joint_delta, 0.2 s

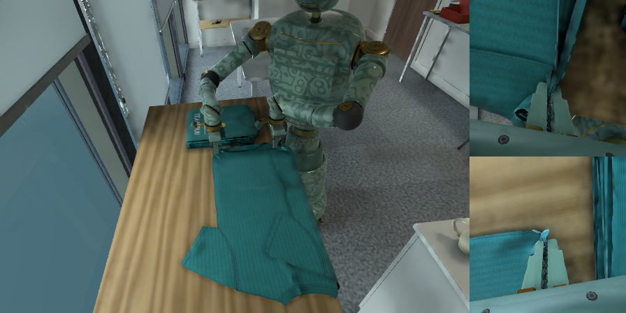R joints 59 33 -60 91 98 -118 -46, 505 -195 842, 0 0 -100, -72 -69 0, 3. L joints 86 12 -107 112 99 -93 86, 327 1 843, 0 1 -100, -73 -69 0, 5. Torso joints 318. Base. Camera 1146 435 1617, -57 -47 -68, -60 80 -4

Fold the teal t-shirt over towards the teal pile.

R490502502499487511490501 L491497495496488504502495 B500500500
